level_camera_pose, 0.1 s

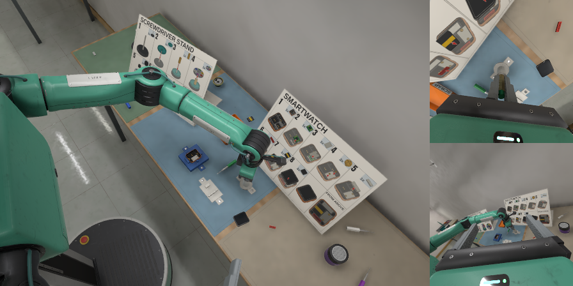R 89 537 56, 26 21 94, 87 37 -32, 110. L 123 943 442, 0 100 0, -37 -1 -93, 11. Base. Camera 1021, 0 85 52, 100 -1 0
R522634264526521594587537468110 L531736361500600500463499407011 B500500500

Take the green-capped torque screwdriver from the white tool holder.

L531735361499600500463500407007
